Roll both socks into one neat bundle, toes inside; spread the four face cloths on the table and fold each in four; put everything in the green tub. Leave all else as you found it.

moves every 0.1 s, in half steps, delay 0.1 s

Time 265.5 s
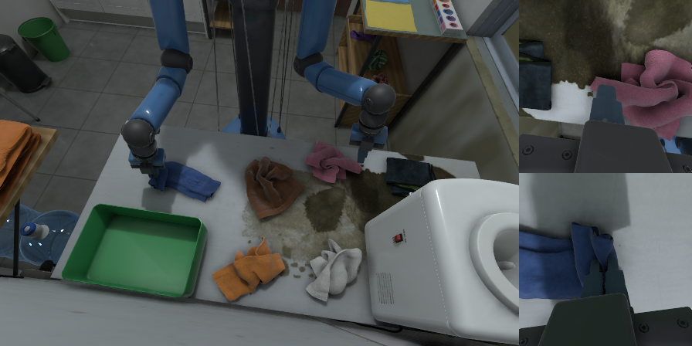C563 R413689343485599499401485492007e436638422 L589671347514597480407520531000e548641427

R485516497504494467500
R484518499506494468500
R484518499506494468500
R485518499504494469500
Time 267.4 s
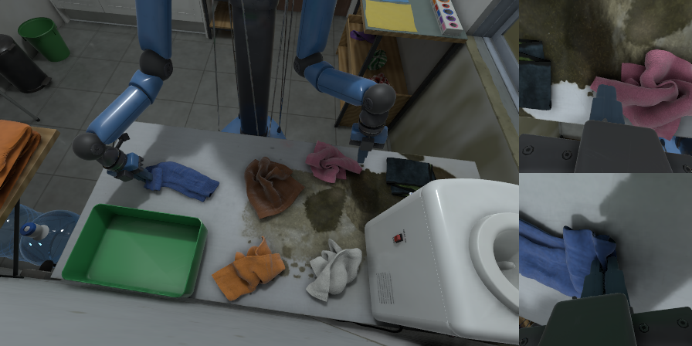C563 R407696342531595505406532484007e423633411 L589671347514597480407520531000e547641427

R496498499
R492500500
R490500500
R492498500
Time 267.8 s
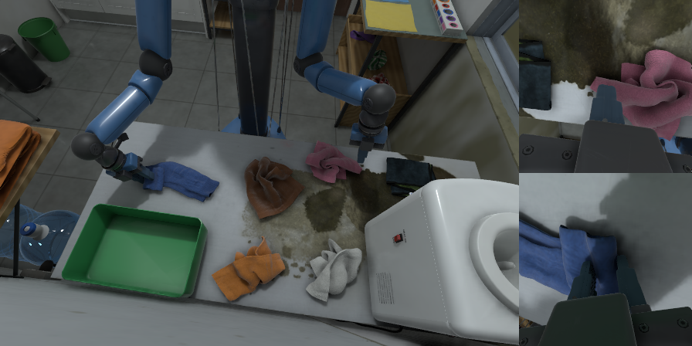C563 R406695342531595505406531484034e423632410 L589671347514597480407520531000e547641426

R494498499
R496500499
hold
hold
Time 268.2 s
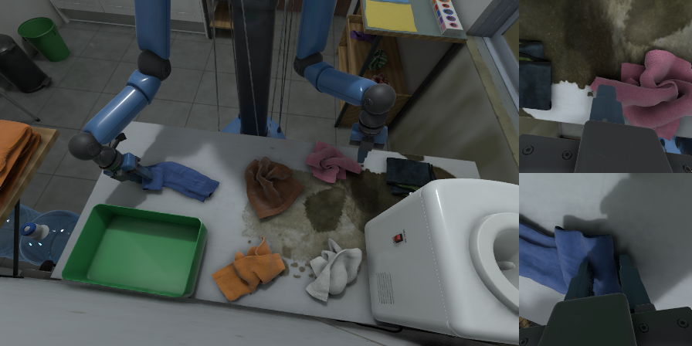C563 R405695342530595505406531484034e422632410 L589671347514597480407520531000e548641426

hold
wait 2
R502488500500502502500
R504476501499504506500
R509464502498504511500
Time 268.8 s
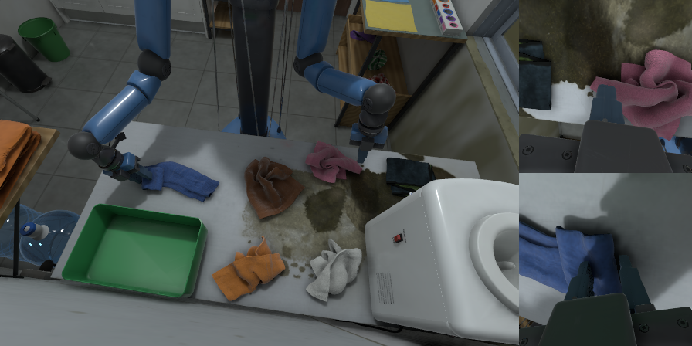C563 R405694341529596505406530485034e422632410 L589671347515597480407520531000e548641427

R517456503499506515500
R530464498500510518500
R546478495500514520500
R561488490500518522500
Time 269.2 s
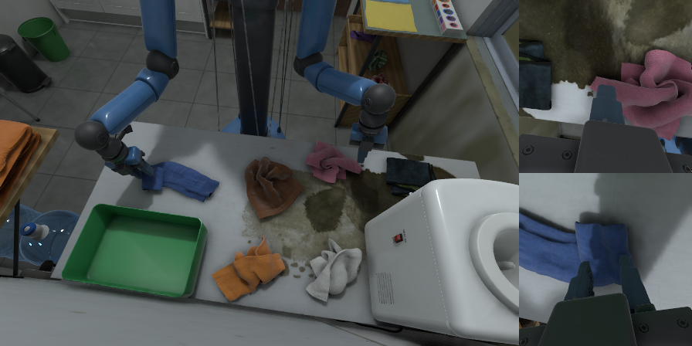C563 R410686341517598502402518491034e427635414 L589671347515597480407520531000e548641426

R573492488501522526500
R579492488502522528500
R581492488501522526500
R577496487501522526500
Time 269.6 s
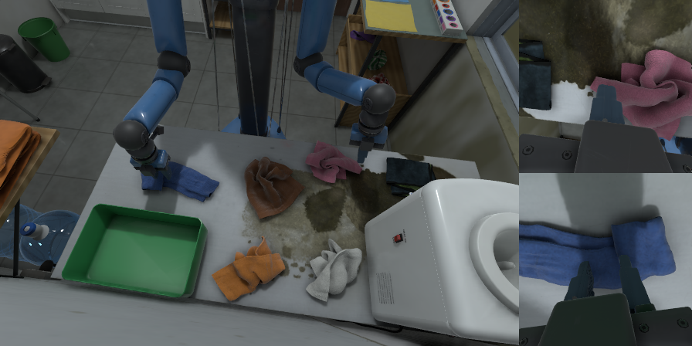C563 R426684339497600502400497507034e436636416 L589671347515597480407520531000e548641427

R573500488501522526500
R571506486503520524500
R569512486504516522500
R566516485504514520500
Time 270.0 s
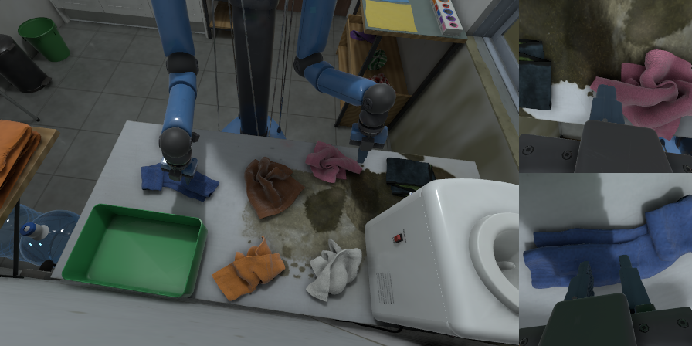C563 R444685335477597506406476523034e445634410 L589671347515597480407520531000e547641427

R562520486504514520500
R553518488505512517500
R537512493504508511500
R518506497
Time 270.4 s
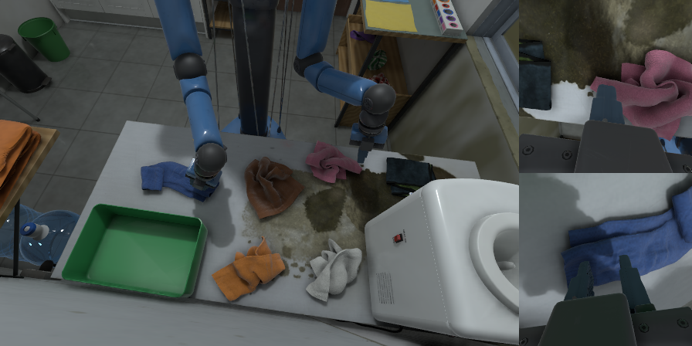C563 R455689333466593512412464530034e452630403 L589671347515597480407520531000e547641427

hold
R500500500500500500500
hold
hold
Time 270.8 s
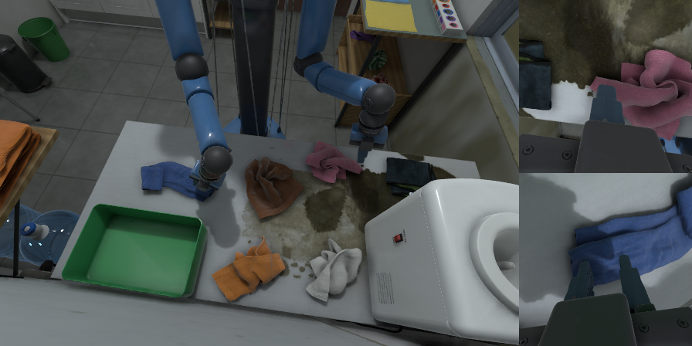C563 R456689332464593512413462530034e454629401 L589671347515597480407520531000e547641427

R484502503499494494466
R465504509498488490500
R448506514497482484500
R434508517498476480500
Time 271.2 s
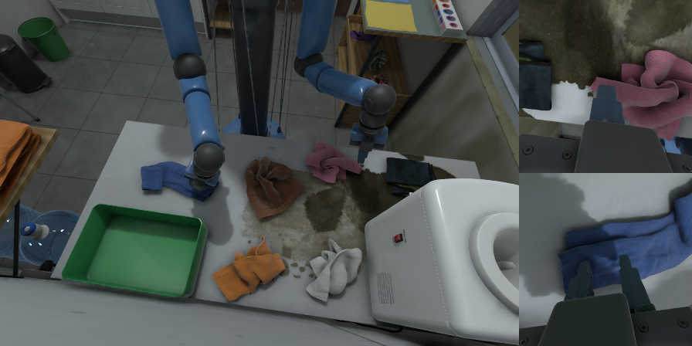C563 R451690333469595509409467525028e451631405 L589671347514597480407520531000e548641426

R428508518498472478500
R428508518498472478500
R428510518498474478500
R432510518496474478500
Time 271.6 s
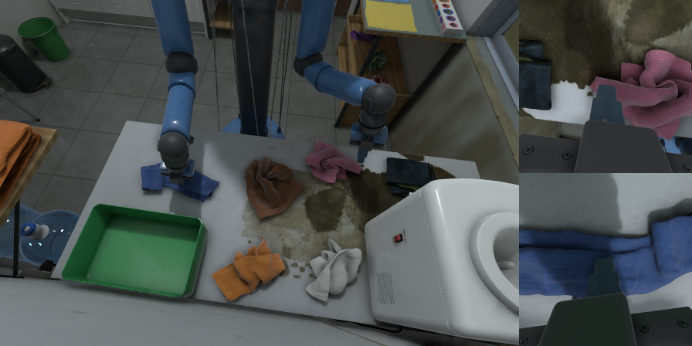C563 R435692338484599503401484506000e442636415 L589671347514597480407520531000e547641426

R444506515497478484500
R460504512498484488500
R479502506
hold
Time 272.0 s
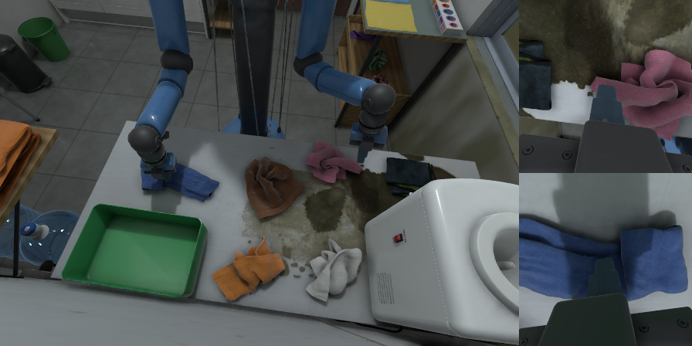C563 R424693341496600499400496492000e437638421 L589671347514597480407520531000e548641426

hold
hold
R500504500
R498510502
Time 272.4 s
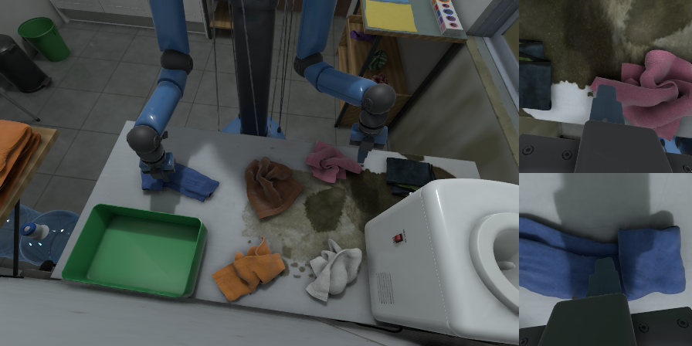C563 R424693341496600499400496492000e437638421 L589671347514597480407520531000e548641427

R498516502
R498520502
R498518502
R498512500
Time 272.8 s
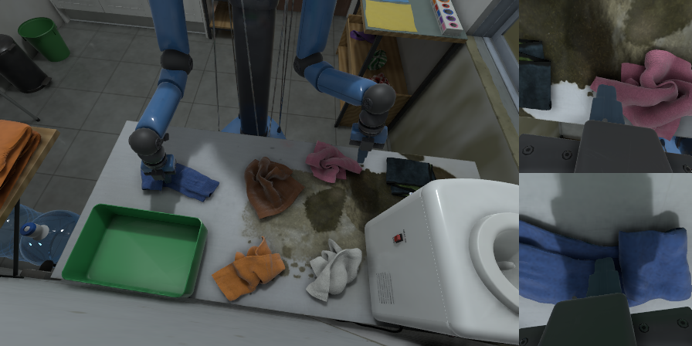C563 R424697341496600499400496492000e437638421 L589671347514597480407520531000e547641427

hold
hold
hold
R498502500502500500540
R494500501502500500540
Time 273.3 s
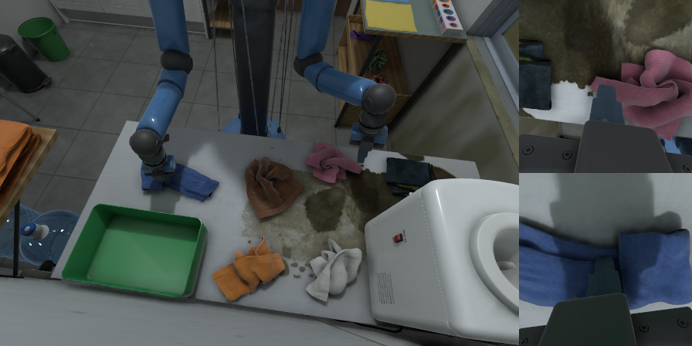C563 R424698341496600500400496492000e437638421 L589671347514597480407520531000e547641427

R488500500500500500540
R484500499500500500540
R481502498500500500535
R481502498
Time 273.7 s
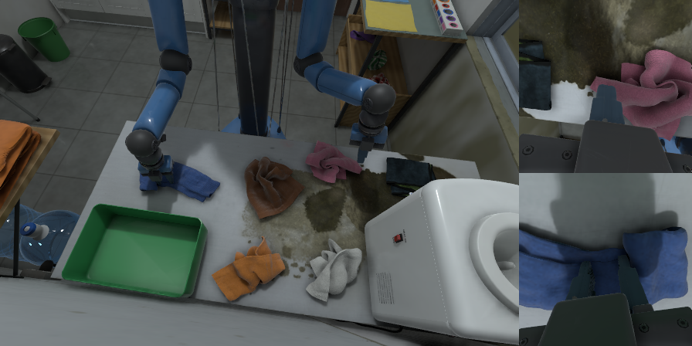C563 R420698341496600500400496492046e436637420 L589671347514597480407520531000e547641427

R484502499
R488502500
hold
hold
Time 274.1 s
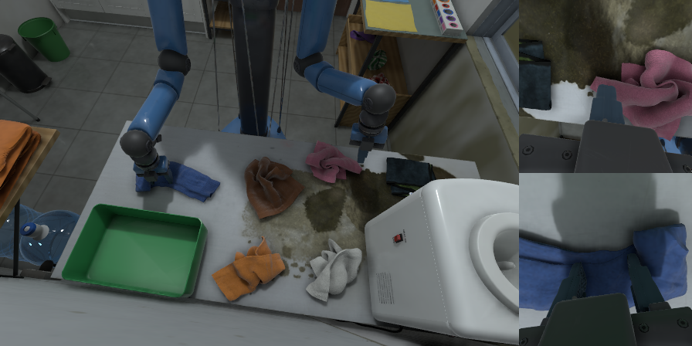C563 R418698341496600500400496492052e435637419 L589671347514597480407520531000e548641427

R498502500
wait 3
R496502501500500500527
R494500499
R490500500
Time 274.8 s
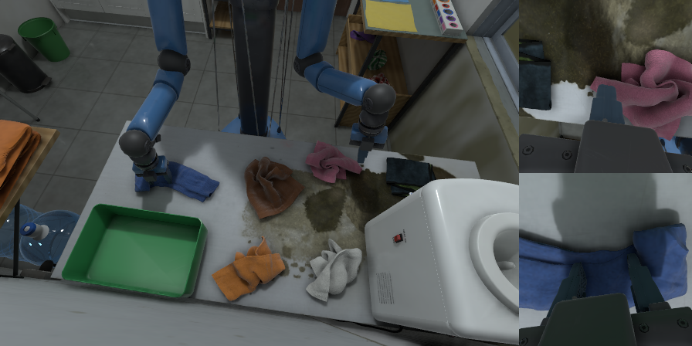C563 R417698341496600500400496492052e435637419 L589671347514597480407520531000e548641427

R485502499
R487502498
R492502500
hold
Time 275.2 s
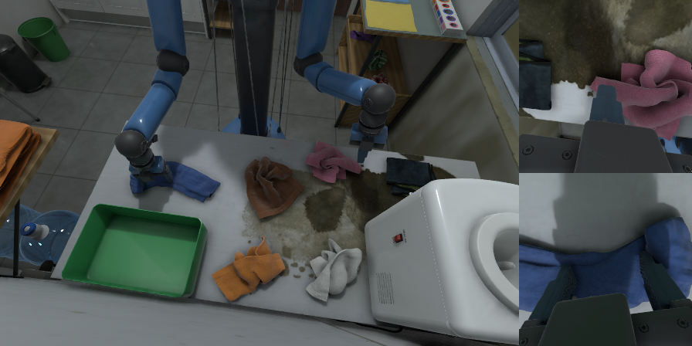C563 R415698340496600500400496492079e434637419 L589671347514597480407520531000e547641426

hold
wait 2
R504496499
R508490500
R511482502
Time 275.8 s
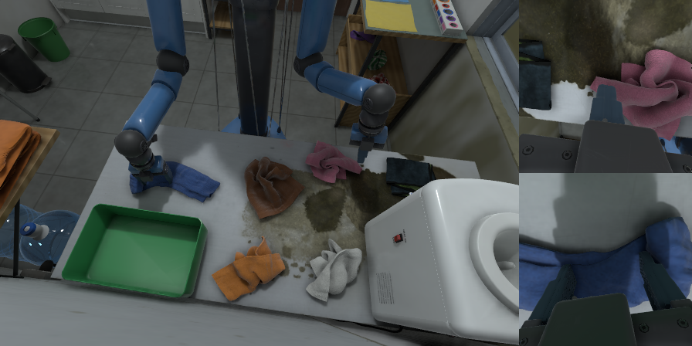C563 R415697340496600500400496492079e434637419 L589671347514597480407520531000e548641427

R513478502
R512480500
R510486500
R504492501
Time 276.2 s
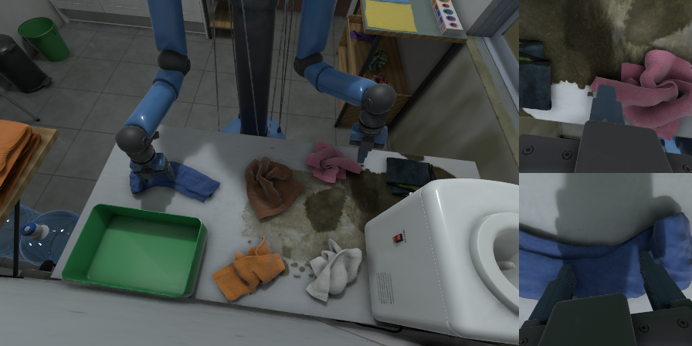C563 R418693340496600499400496492079e435637419 L589671347514597480407520531000e548641426

hold
hold
hold
R520496496501506504460
R541492492499514506460
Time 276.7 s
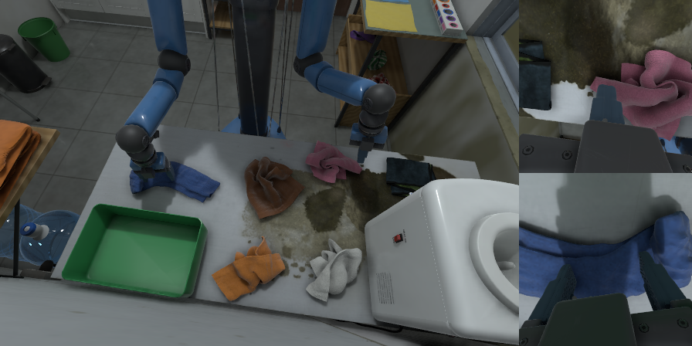C563 R418692341496600500400496492079e435637420 L589671347514597480407520531000e548641426

R561490490500524508460
R577488489500530510462
R585490485502532510500
R586496483502530510500
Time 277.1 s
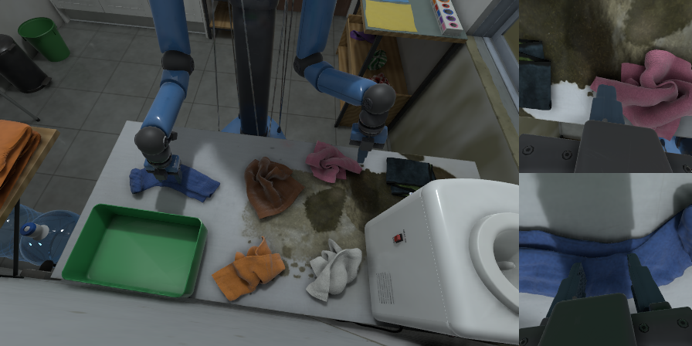C563 R433690338489599501401489511039e441636416 L589671347515597480407520531000e548641427

R586504481502528510500
R586510481502526510500
R570510484502520508500
R551506488501514504500
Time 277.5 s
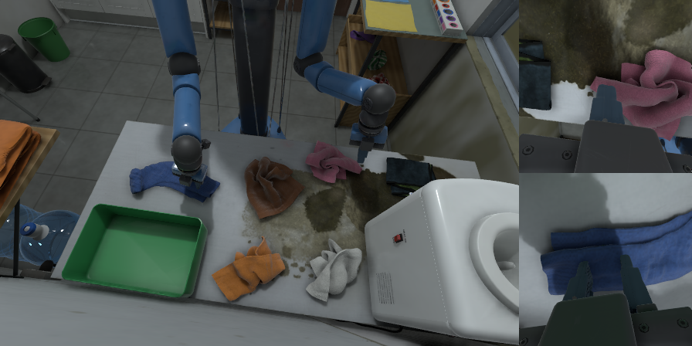C563 R452691334481598506407481531036e448633408 L589671347515597480407520531000e547641427

R525504493500508502500
R508502498
R500498500500500498500
hold
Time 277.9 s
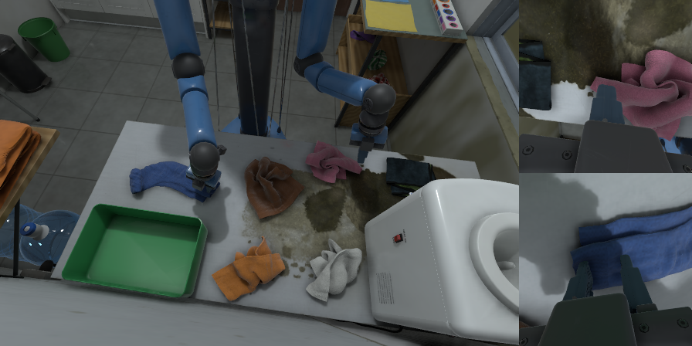C563 R457692333480598508409478536036e450632406 L589671347514597480407520531000e548641427

R496500501500498500514
R485500505500492498500
R467500509499486494500
R446502515500476492500
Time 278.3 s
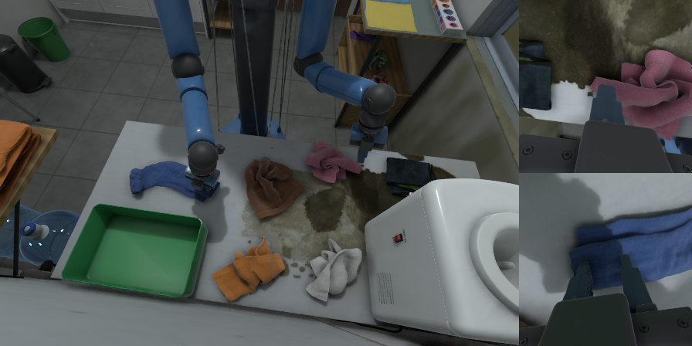C563 R455692333481598507408480533036e449632407 L589671347514597480407520531000e547641427

R432500519500468492500
R427500523500466490500
R427502521500466490500
R427502521500466490500
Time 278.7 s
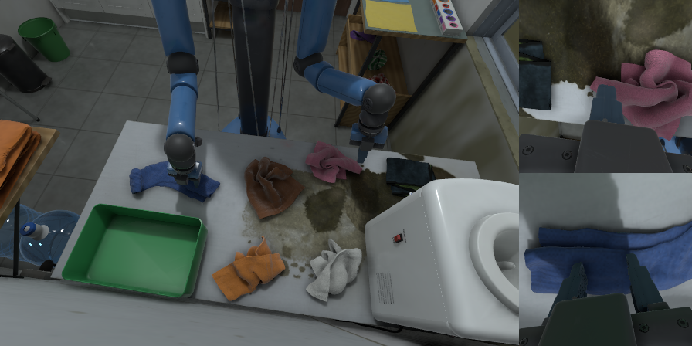C563 R442692337487599503402487513050e443636415 L589671347514597480407520531000e548641426

R429500520500466490500
R431500520500464490500
R434502519500464492500
R444502517500468492500
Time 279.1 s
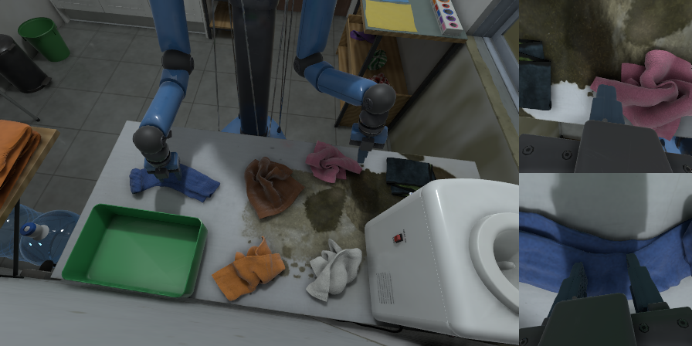C563 R426692341495600501401495486050e437638421 L589671347514597480407520531000e548641426

R454502515498472492500
R464504511499482496500
R473508507
R485516505
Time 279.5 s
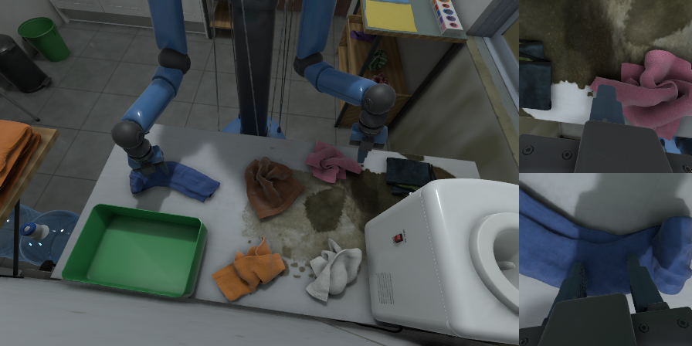C563 R415693345500600500406500466050e434638423 L589671347514597480407520531000e548641426

R495522503
R500520500
R500514500
hold
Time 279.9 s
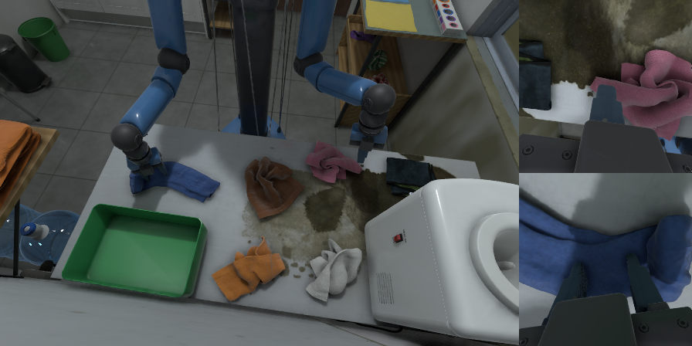C563 R413697345500600500406500466050e434638423 L589671347514597480407520531000e548641427

R500502500
hold
hold
hold
hold
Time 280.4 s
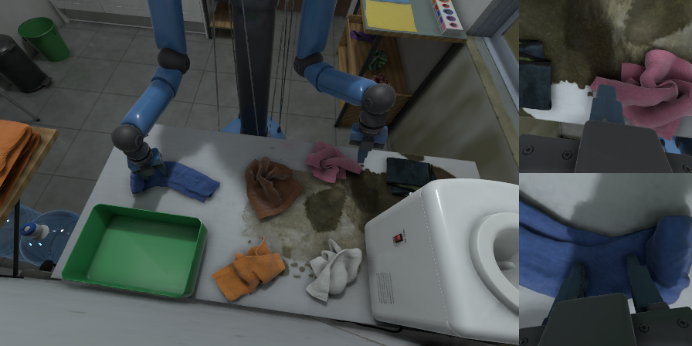C563 R413698345500600500406500466050e434638423 L589671347514597480407520531000e547641427

hold
R503502504500502500500
R505502507500506500500
R509502513500508500500
R510502518500510500500
R513502524500514500500
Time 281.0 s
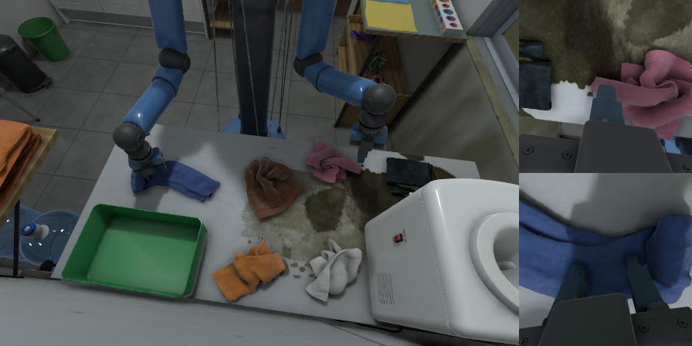C563 R414698347500600500404500471050e435639425 L589671347514597480407520531000e547641426

R515504526502516500500
R518502527502516500500
R518502527500518500500
R518502527500518500500
